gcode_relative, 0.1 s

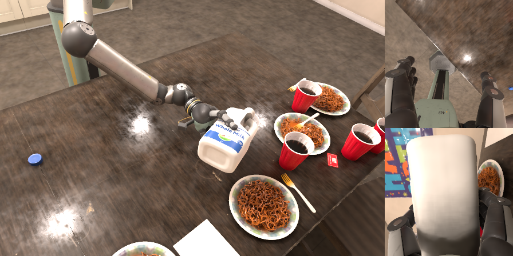R 663 -706 173, 71 -71 1, -3 -5 -100, 84, tips 0 -56 145, 23 46 147, 0 46 147, -23 47 147. L 481 -75 422, 0 0 -100, 0 -100 0, 126, tips 0 76 145, 23 -74 147, 0 -74 147, -23 -74 147. Camera 565 -1267 805, -1 68 -73, 99 13 10

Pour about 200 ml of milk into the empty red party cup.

T1 G91 G1 X-0.4 Y-0.4 Z1.1 A-0.6 B0.0 C0.0 S69.7
